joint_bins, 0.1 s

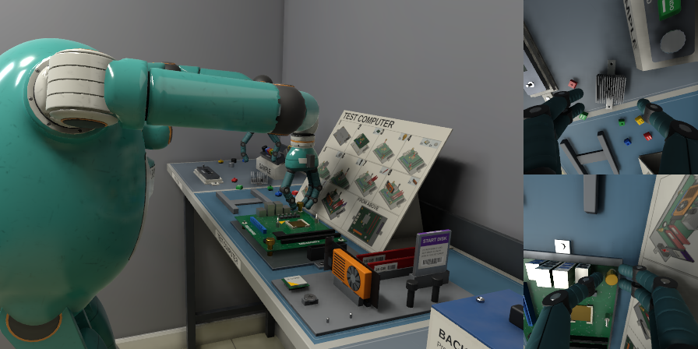R joints 93 22 -75 65 -94 86 -127, 524 16 893, -1 -1 -100, 99 14 -1, 21, tips 0 -20 146, 12 19 146, -12 18 147. L joints 83 68 -72 69 -86 86 0, 554 397 938, -1 1 -100, 94 -33 -1, 75, tips 0 47 145, 12 -46 146, -12 -46 147. Torso joints 476. Base. Camera 45 -966 1223, 35 91 -23, 94 -35 2

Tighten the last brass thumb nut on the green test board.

128 128 127 128 129 128 87 43 128 128 128 128 128 128 128 128 128 128 128 128 128 128 128 128 153 128 128 128 128 128 128 128 128 128 128 128 128 128
